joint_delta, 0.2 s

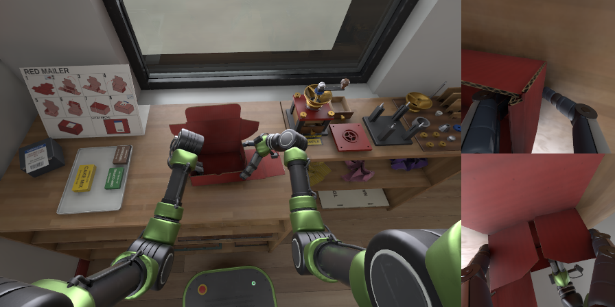R joints 5 9 87 41 -65 -168, 561 -97 42, -11 75 -65, -98 4 21, 126, tips 0 -81 141, 12 81 143, -12 88 137. L joints -18 12 91 -29 -108 -76, 530 102 17, 7 -21 -98, -3 98 -21, 18, tips 0 13 143, 12 -22 144, -12 -22 145. Torso joints 627. Base. Camera 100 -8 819, 54 -6 -84, -10 -99 0

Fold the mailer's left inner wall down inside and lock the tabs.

R500498499503505495500t500537510i500471509m500475511 L490508479483499506485t500481491i500513497m500519493 T499 B500500500
